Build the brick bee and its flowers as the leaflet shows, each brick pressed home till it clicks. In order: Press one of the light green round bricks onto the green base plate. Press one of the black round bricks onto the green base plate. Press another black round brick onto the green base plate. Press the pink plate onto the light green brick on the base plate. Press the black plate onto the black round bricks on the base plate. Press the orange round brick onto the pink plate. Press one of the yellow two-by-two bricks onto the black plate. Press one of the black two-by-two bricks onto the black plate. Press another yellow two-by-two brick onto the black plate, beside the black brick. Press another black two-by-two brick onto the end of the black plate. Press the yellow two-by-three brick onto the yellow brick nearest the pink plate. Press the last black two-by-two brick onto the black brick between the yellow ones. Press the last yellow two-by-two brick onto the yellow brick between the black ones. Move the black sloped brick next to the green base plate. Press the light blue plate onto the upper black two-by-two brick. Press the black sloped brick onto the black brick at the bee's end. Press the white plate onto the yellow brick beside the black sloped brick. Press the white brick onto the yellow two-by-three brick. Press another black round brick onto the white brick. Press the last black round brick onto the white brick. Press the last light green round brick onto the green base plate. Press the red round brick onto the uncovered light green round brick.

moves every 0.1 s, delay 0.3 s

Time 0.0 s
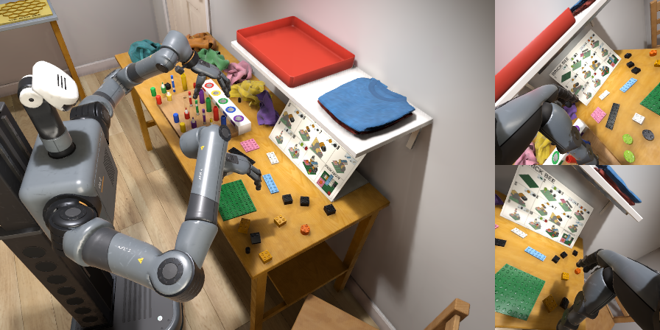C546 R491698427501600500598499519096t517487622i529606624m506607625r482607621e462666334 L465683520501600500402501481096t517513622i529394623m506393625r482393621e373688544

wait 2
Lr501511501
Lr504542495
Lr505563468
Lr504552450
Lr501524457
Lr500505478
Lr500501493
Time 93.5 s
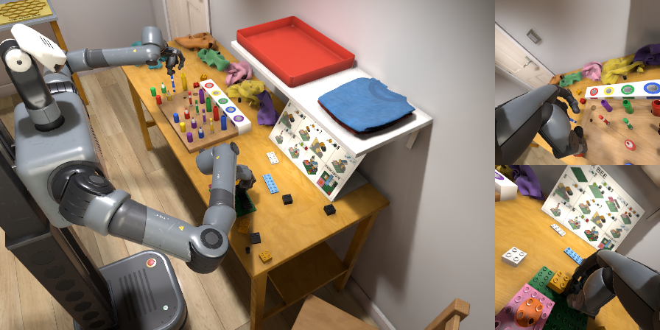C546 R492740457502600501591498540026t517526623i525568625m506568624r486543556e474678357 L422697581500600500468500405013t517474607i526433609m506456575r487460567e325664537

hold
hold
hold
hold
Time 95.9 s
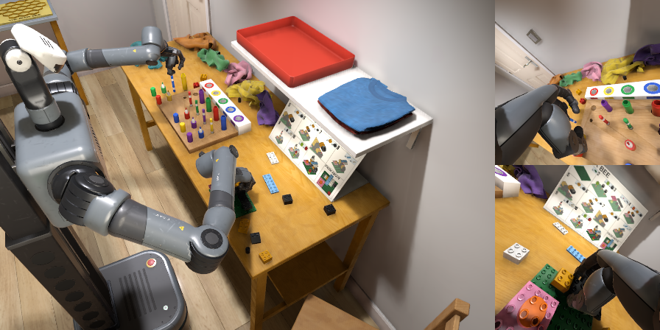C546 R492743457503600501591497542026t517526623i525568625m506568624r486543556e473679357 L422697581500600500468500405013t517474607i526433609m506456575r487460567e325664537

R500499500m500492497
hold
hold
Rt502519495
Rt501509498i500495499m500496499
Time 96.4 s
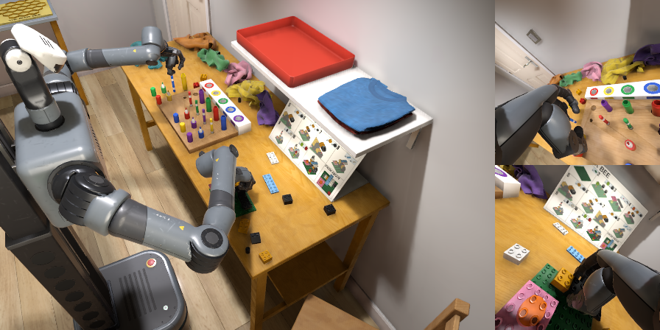C546 R492743457503600501591497542026t517525623i525568625m506568624r486543556e473679358 L422697581500600500468500405013t517474607i526433609m506456575r487460567e325664537

Rt500499500i500501500m500500501
R500499500m500501500
Rt500499500i500502500m500502500
Rt500499500i500502500m500502499
Rt500497500i500503500m500503500
Rt500493500i501506500m500506500r500499504
Rt500494500m500506500r500498506
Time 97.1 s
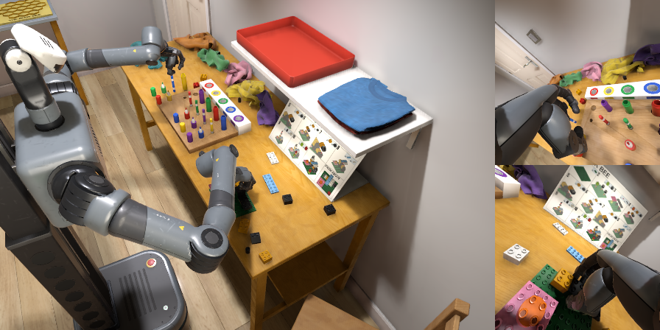C546 R492742457503600501591497542031t517523623i526571625m506570624r486543556e473679358 L422697581500600500468500405013t517474607i526433609m506456575r487460567e325664537

Rr500497507
Rr500499506
Rr500500504
Rr500501503
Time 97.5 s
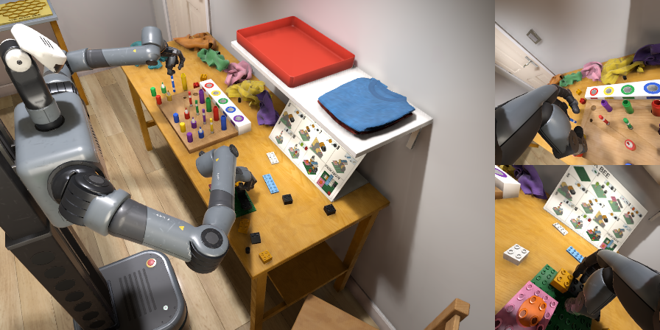C546 R492742457503600501591497542043t517517623i526576625m506576624r487540562e473679358 L422697581500600500468500405013t517474607i526433609m506456575r487460567e325664537

hold
Rr500500501
hold
hold
R500497500
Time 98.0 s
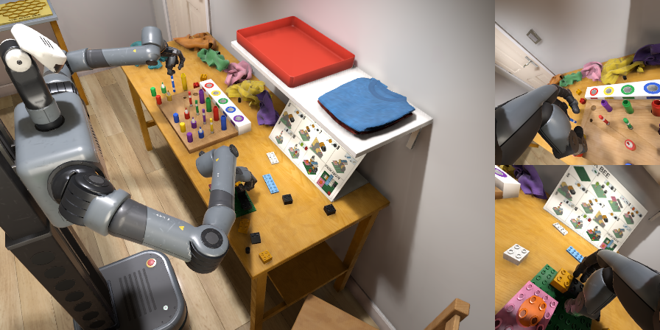C546 R492742457503600501591497542044t517516623i526577625m506577624r487540567e473679358 L422697581500600500468500405013t517474607i526433609m506456575r487460567e325664537

R500492500
R500486500
R500482500
R503485490
R507491476500499500500
R511498464
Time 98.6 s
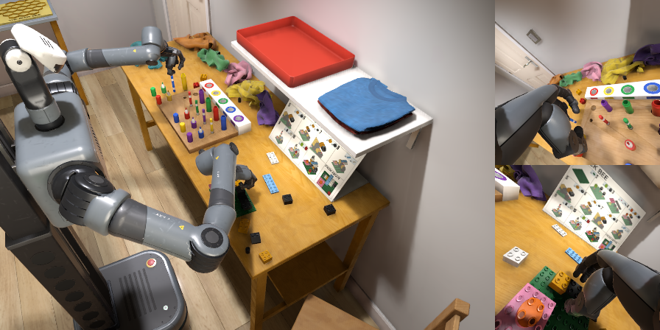C546 R492739457503600501591497542044t517516623i526577625m506577624r487540567e474677357 L422697581500600500468500405013t517474607i526433609m506456575r487460567e325664537

R515504454500498501500e486487458 L501499498
R516507450500498501500
R516508450500498501500
R516508452500497501500 L499500501
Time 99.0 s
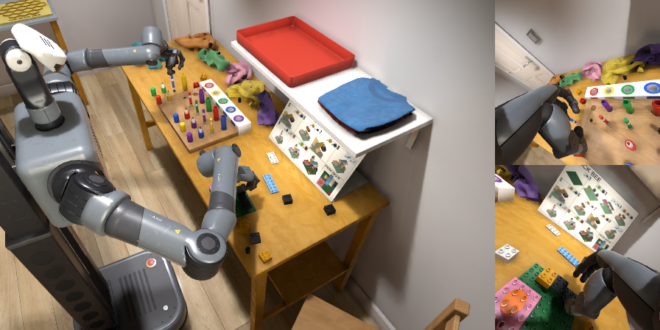C546 R495735449503600501590497543044t517516623i526577625m506577624r487540567e473672348 L422697581500600500468500405013t517474607i526433609m506456575r487460567e325664537

R516509452499497500500
R517509451499497500500
R516509452500498501500
R516508453500498501500
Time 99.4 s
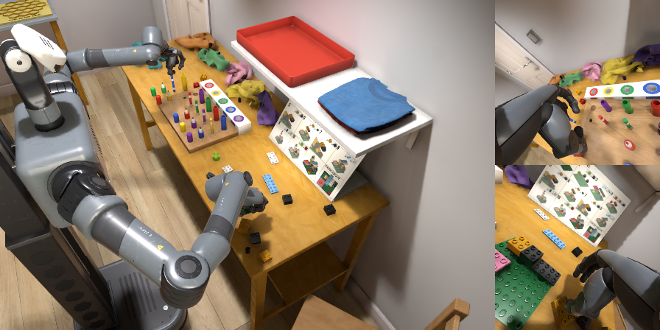C546 R503738424502600501588498547044t517516623i526577625m506577624r487540567e462661327 L422697581500600500468500405013t517474607i526433609m506456575r487460567e325665537

R515507457
R512505464500499500500
R508504474500499500500
R506501485
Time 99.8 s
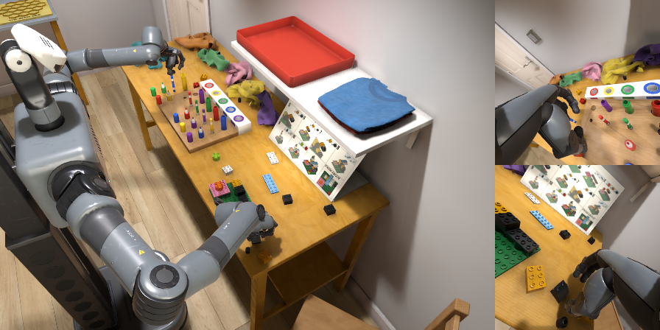C546 R509742406501600500587499550044t517516623i526577625m506577624r487540567e456654320 L422697581500600500468500405013t517474607i526433609m506456575r487460567e325665537

R502501494
hold
R500500500
hold
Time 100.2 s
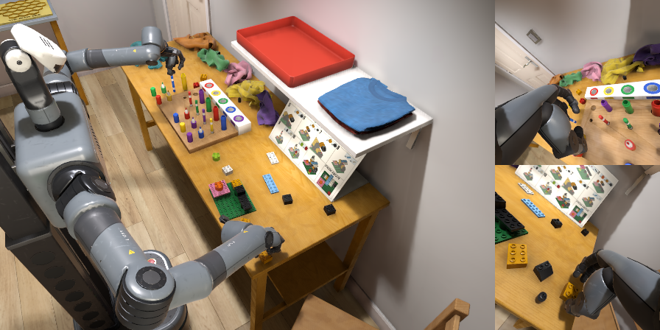C546 R513743394501600500586499551044t517516623i526577625m506577624r487540567e452649316 L422697581500600500468500405013t517474607i526433609m506456575r487460567e325665537

hold
R500501500
R501507500
R501512500
R501514500
R501513500
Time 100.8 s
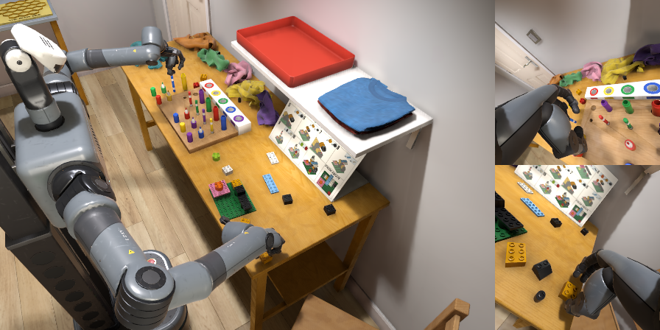C546 R513744394501600500586499551044t517516623i526577625m506577624r487540567e452650316 L422697581500600500468500405013t517474607i526433609m506456575r487460567e325665537

R500508500
hold
R500500500
hold
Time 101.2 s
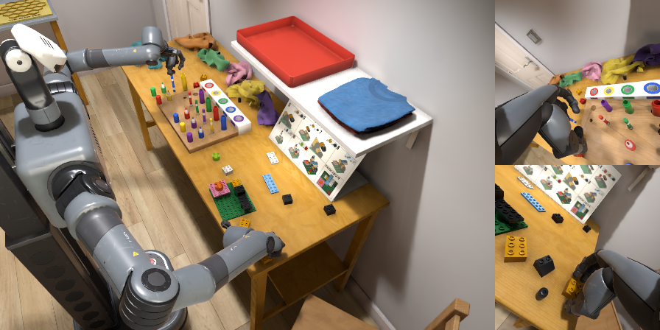C546 R514750394501600500586499551044t517516623i526577625m506577624r487540567e454654317 L422697581500600500468500405013t517474607i526433609m506456575r487460567e325665537

hold
hold
R499500500
R499500499
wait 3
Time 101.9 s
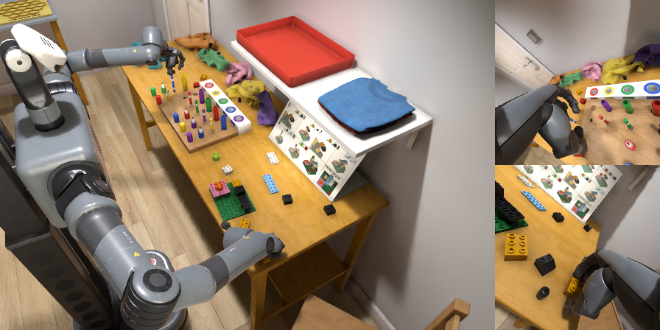C546 R514750394501600500586499551044t517516623i526577625m506577624r487540567e453654317 L422697581500600500468500405013t517474607i526433609m506456575r487460567e325665537

R500501500t500506500i499494500m500495500
Rt500511500i499489500m500489500
Rt500504500i500498500m500499500
Rt501513498i500494499m500495499r500500498
R500499500t500504499r500500499
